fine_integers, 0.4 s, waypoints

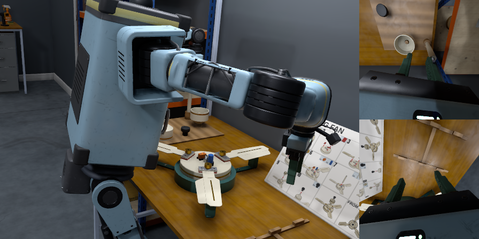R 381 -379 205, 0 0 -100, -76 -65 0, 74. L 459 574 251, -1 -1 -100, 5 100 -1, 35. Base. Camera -259 -1112 668, 34 88 -34, 94 -34 6
38082,-37936,20516,28559,-13088,69,7371,45922,57397,25114,-825,-31322,117,3463,0,0,0

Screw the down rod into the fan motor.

38063,-37918,20521,28558,-13085,62,7371,47158,61556,24781,696,-31309,29,3463,7,13,2
